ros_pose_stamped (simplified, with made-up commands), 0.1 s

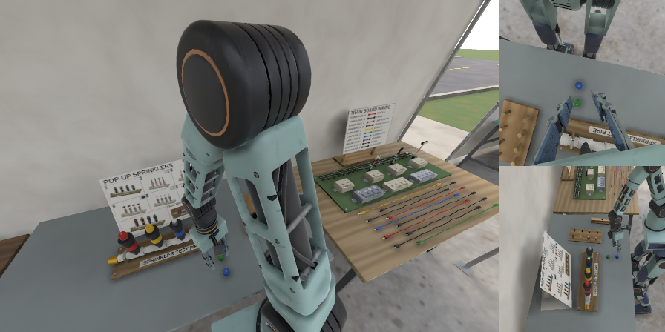R 284 121 132, -10 -5 -99, -46 89 0, 47. Base. Camera 0 106 755, 74 -27 -62, -34 -94 0
pose: {position: {x: 0.2836, y: 0.1209, z: 0.1321}, orientation: {x: 0.235, y: -0.970, z: 0.011, w: 0.053}}
gripper: {position: 0.0467}
base: {forward: 0.0000, left: 0.0000, turn_left: 0.000}

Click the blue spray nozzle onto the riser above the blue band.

pose: {position: {x: 0.2749, y: 0.1091, z: 0.0919}, orientation: {x: 0.241, y: -0.968, z: 0.014, w: 0.063}}
base: {forward: -0.0001, left: -0.0001, turn_left: 0.000}
